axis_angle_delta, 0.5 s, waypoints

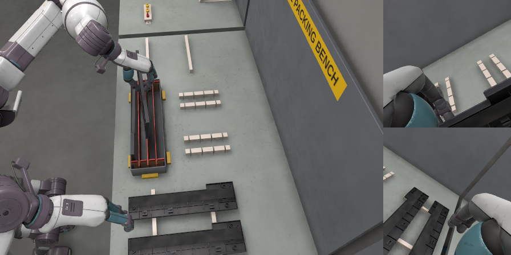R 559 -332 301, 0 0 -100, 100 0 0, 119, tips 21 -14 152, 30 130 154, 6 130 155. L 660 189 213, -2 0 -100, -99 -15 2, 8, tips 22 -47 151, 30 -74 154, 6 -76 154. Base. Camera 759 -589 1048, 6 57 -82, 99 -11 0

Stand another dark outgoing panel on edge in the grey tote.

right position: 0.0 0.0 0.0; thumb: 0.0 0.0 0.0
left position: -1.6 -4.2 -1.0; rotation: 0.03 -0.58 -0.81 10.4; gripper: 0.0; thumb: 0.3 -1.7 -0.6; index: -0.1 1.3 -0.4; middle: 0.0 0.5 -0.2
base: 0.0 0.0 0.0
